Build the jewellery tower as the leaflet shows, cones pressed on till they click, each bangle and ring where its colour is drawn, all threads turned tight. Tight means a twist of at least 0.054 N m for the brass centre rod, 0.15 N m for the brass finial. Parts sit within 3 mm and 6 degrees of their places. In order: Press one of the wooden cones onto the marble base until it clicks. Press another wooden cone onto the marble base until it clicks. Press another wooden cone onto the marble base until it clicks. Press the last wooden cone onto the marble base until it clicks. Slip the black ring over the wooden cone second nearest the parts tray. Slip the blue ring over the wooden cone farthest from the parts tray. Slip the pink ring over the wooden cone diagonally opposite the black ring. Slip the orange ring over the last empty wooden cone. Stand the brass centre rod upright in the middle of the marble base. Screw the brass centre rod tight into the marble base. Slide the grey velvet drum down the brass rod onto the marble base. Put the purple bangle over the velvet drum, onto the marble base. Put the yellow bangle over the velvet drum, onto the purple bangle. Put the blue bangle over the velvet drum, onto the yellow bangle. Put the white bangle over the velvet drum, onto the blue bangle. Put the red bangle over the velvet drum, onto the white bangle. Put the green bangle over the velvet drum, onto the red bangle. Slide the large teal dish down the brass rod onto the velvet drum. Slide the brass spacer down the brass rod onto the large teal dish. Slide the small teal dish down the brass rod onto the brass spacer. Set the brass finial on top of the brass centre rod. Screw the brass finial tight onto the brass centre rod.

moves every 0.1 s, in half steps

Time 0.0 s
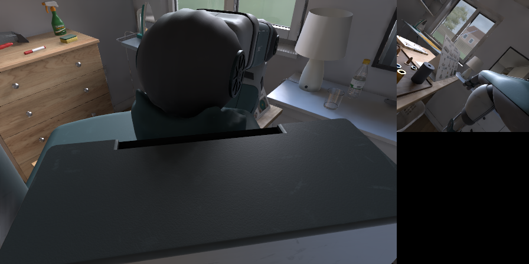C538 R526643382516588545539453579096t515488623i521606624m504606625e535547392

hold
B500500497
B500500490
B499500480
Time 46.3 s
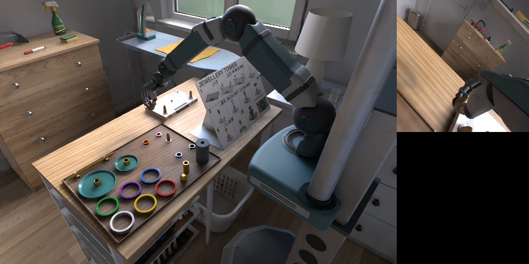C538 R447654501501600499420501560007t515536624i524558625m506557625e532550442

R484508608501512502500
R483514603501512502500
R485520588501508502500
R488524567503506501500
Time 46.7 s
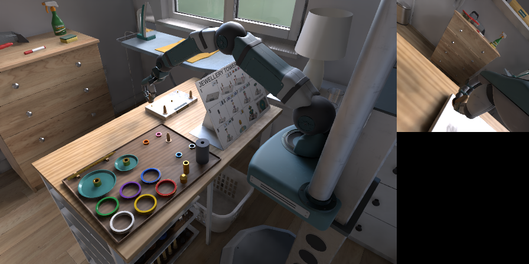C538 R444657520501600499424501565007t515536624i524558625m506557625e528564452

R495520541
R497516518
R499510506
R501504502
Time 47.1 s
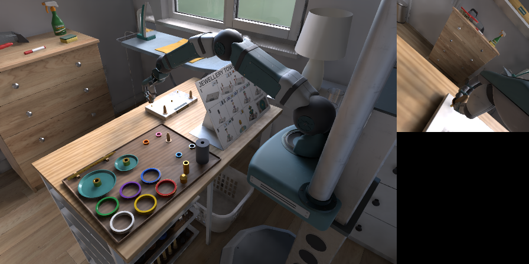C538 R443660524500600500425500566007t515536624i524558625m506557625e527570455

hold
hold
R502512499499504503500t500511497i499496499m499495498
R502524499500506507500t501519493i498492497m499491495
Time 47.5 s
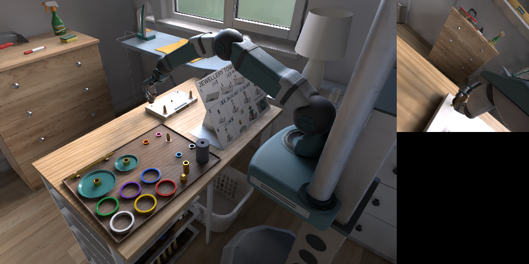C538 R443662524499600500426499567006t515537624i524558625m506557625e527570455

R502526499t502525490i498488496m499488494
R500520500t502523491
R500520500t502519492i498490496m500490495
R500520500t501512495i498492497m500492496
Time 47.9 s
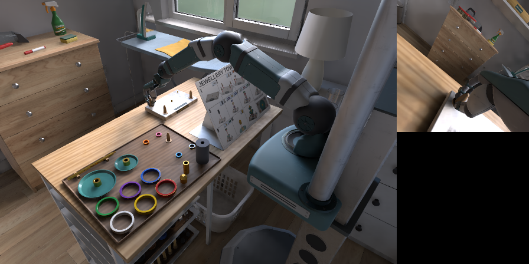C538 R443666524497600500427498568004t515538623i525557625m506557625e527572455

R500520500t501511496i498493498m500493497
R500522500i498494498
R500528500t501515495i498493498m500493497
R500532500t502517493i498493497m500492496
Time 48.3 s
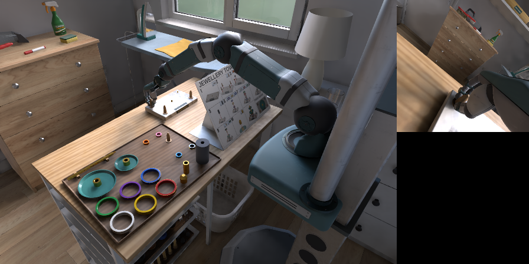C538 R443667524496600501427496568005t515536624i524556625m506556624e526573456

R500532500t503519493i498492497
R502530499
R502520499t503522491i497491496m499491496
R502510499t503523491
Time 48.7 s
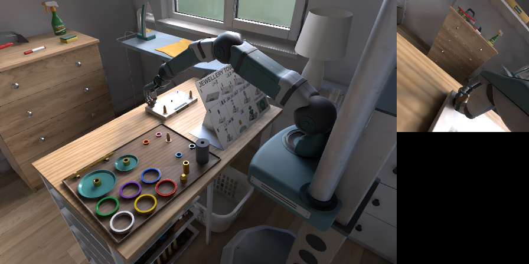C538 R443667524496600501427496568004t515536623i524556624m506556624e526573456

R502500499i497490496
R502492499t504524490m500490495
R501492502
Rt503521492
Rt502519492i498490496m499490495
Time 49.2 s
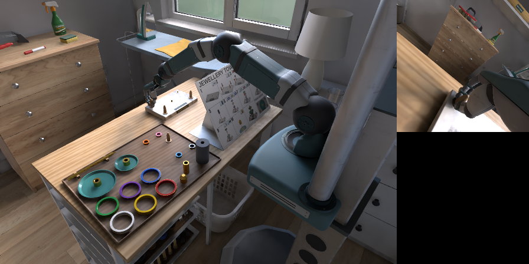C538 R443667524497600500427498568005t515537624i524557625m506557625e527572456

Rt502518493m499491495
R500494500t501513496i498493498m499494497
Rt501505499i499498499m500498499
Rt500499500i500501500m501501500
Rt500497500i500503500m501504500
Rt500496499i500505500m501505500
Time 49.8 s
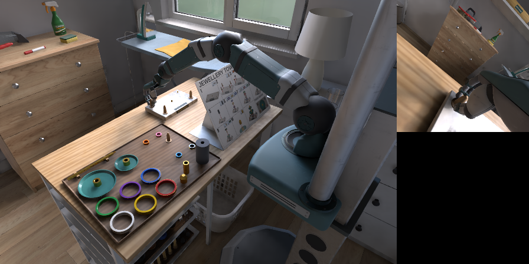C538 R443666524497600501427497568010t515534624i524560625m507559625e527572455

Rt500494500i500507500m500507500
Ri500504500
Rm500503500
R500498500t500499500
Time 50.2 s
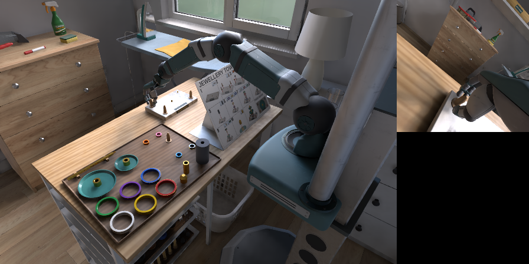C538 R443666524497600500427497568021t515529624i524565625m507565625e527572455

R500480500
R501458497
R499444484
R496440464500496500500
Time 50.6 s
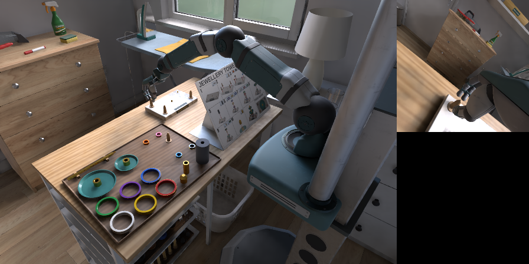C538 R443657522497600500426497568021t515529624i524565625m507565625e528567454

R494450432499490498500
R498464404499486498500
R507478389499486498500
R515486383499486498500
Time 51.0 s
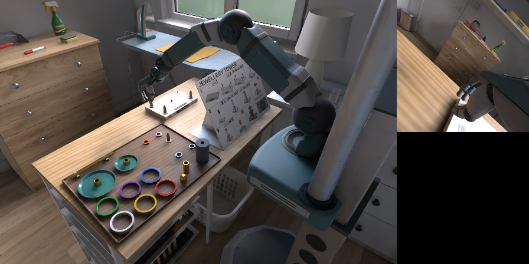C538 R444651503497600500421498561021t515529624i524565625m507565625e530554445

R526492386499486498500
R536498386498486497500
R548504390498488497500
R556508395498488497500
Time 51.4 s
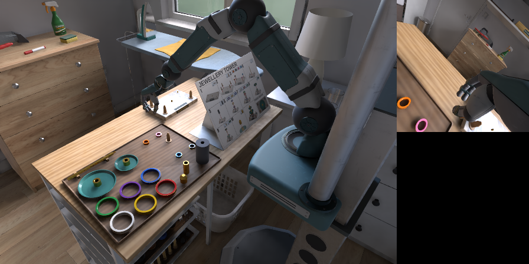C538 R453650480498600500415499553021t515529624i524565625m507565625e536542434

R566514403499490498500
R571520411499492498500
R568528428499494498500
R556532447499496498500
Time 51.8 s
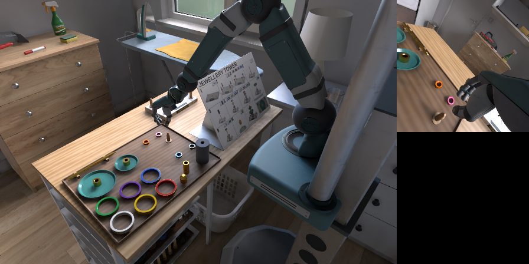C538 R467655464499600500413499549021t515529624i524565625m507565625e542534427

R534530468
R516522485499498498500
R506512494
hold
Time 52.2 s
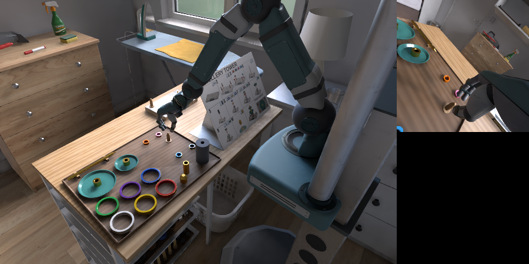C538 R471658461500600500412500548021t515529624i524565625m507565625e542534426

hold
hold
R498518501
R499534503
R499548503499500498500
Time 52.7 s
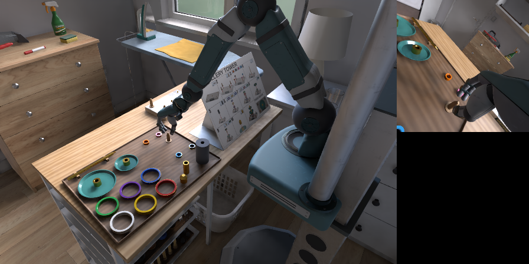C538 R470663461500600500412500548021t515529624i524565625m507565625e540536428

R499550503
R500542500
R500530500
R502516499
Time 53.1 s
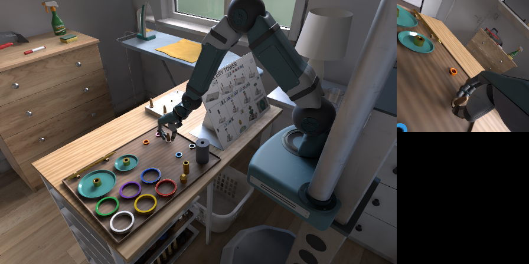C538 R470671461501600500412501548021t515529624i524565625m507565625e535541431

hold
hold
hold
Rt500504500i500496500m500496500
R500498500
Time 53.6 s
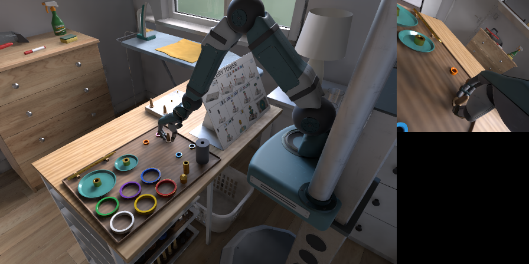C538 R471671461500600500412500548017t515531624i524563625m507563625e534541431

Rt500504500i500495500m500496500
Rt500504500i500495500m500496500
Ri500496500m500496500
Rt500503500i500497500m500496500
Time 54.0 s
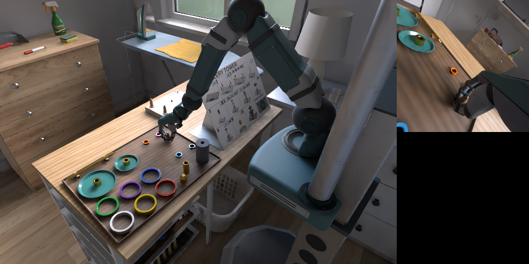C538 R470671461500600500412500548009t515534624i524558626m507558625e535541431

Rt500501500i500499500m499500500
Rt501505498i499498499m499499499
Rt501509497i499496498m499497498
Rt501508497
R500490500i499495499m500496499
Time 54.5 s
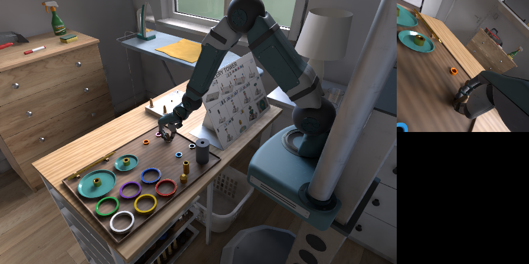C538 R471671461500600500412500548007t515536624i524557625m506558625e535541431

R498472501
R494448509
R486424519500502500500
R473416536500504500500
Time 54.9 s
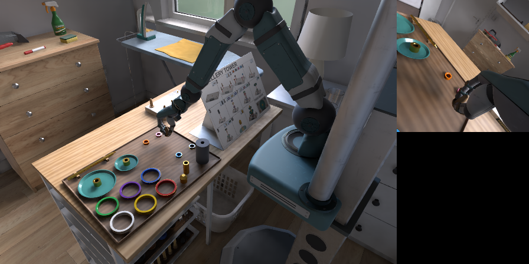C538 R469661463500600500412500548006t515536623i524557626m506558625e540536428

R461422554500506500500
R454436572500508500500
R453450585500510500500
R456462595500510500500
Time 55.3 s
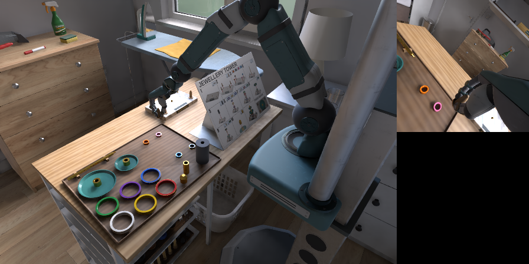C538 R460647476500600500415501553006t515536623i524557626m506558625e542536430

R461474601500512500500
R469482608501512502500
R478490609501512502500
R488498610501512502500
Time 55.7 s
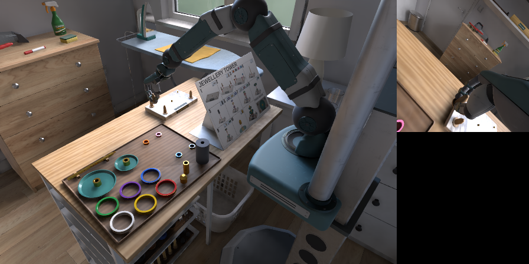C538 R453643498501600499420501560006t515536623i524557626m506558625e537543439

R496504612501514502500
R504508614501514502500
R513512613501514502500t500507498
R523518609501514502500
